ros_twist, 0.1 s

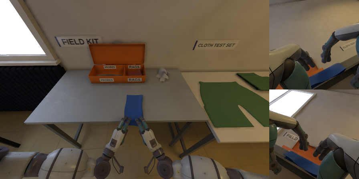R 483 -34 806, 82 40 -42, 37 19 91, 86, tips 21 5 153, 30 111 155, 6 111 155. L 485 51 810, 83 -38 -41, -38 16 -91, 86, tips 21 -5 153, 30 -111 155, 6 -111 154. Base. Head 0 45. Camera 196 0 1447, 71 0 -71, 0 -100 0

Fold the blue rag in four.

right_twist: {linear: {x: 0.029, y: 0.001, z: 0.010}, angular: {x: 0.04, y: -0.06, z: 0.00}}
right_gripper: {position: 0.084}
right_thumb: {thumb_x: 0.000, thumb_y: 0.000, thumb_z: 0.000}
right_index: {index_x: 0.000, index_y: 0.000, index_z: 0.000}
right_middle: {middle_x: 0.000, middle_y: 0.000, middle_z: 0.000}
left_twist: {linear: {x: 0.020, y: 0.010, z: 0.004}, angular: {x: -0.05, y: -0.11, z: 0.02}}
left_gripper: {position: 0.085}
left_thumb: {thumb_x: 0.000, thumb_y: 0.000, thumb_z: 0.000}
left_index: {index_x: 0.000, index_y: 0.000, index_z: 0.000}
left_middle: {middle_x: 0.000, middle_y: 0.000, middle_z: 0.000}
cmd_vel: {linear: {x: 0.000, y: 0.000}, angular: {z: 0.00}}
head: {pan: 0.00, tilt: 0.00}
